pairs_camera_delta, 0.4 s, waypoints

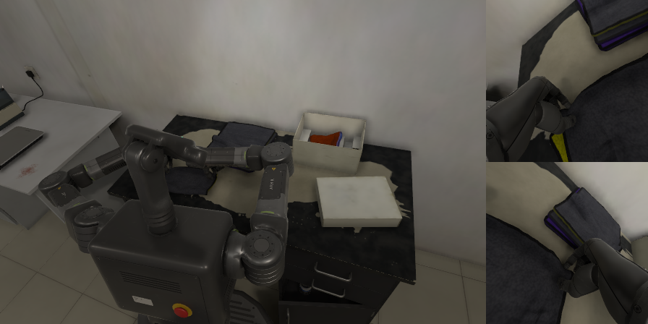R -131 54 1189, 9 74 67, 32 -66 68, 9, tips 15 29 124, 15 63 126, 6 43 74, -10 40 66, -21 39 60. L -334 30 1242, 9 78 62, -17 63 -76, 6, tips 15 -31 125, 16 -59 126, 6 -43 74, -10 -40 66, -21 -39 59. Base. Camera 870, -10 -71 -70

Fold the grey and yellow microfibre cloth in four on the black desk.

R: position x=-2 y=+6 z=-3 rotation rx=-0.5 ry=-0.1 rz=+0.1 grip=-9 thumb thumb_x=+0 thumb_y=+6 thumb_z=+0 index index_x=+1 index_y=-8 index_z=+0 middle middle_x=+0 middle_y=+0 middle_z=+0 ring ring_x=+0 ring_y=+0 ring_z=+0 little little_x=+0 little_y=+0 little_z=+0 | L: position x=-1 y=+5 z=-3 rotation rx=-0.6 ry=-0.2 rz=+0.2 grip=-6 thumb thumb_x=+0 thumb_y=-8 thumb_z=+0 index index_x=+1 index_y=+9 index_z=+0 middle middle_x=+0 middle_y=+0 middle_z=+0 ring ring_x=+0 ring_y=+0 ring_z=+0 little little_x=+0 little_y=+0 little_z=+0 | base forward=+0 left=+0 turn_left=+0.0
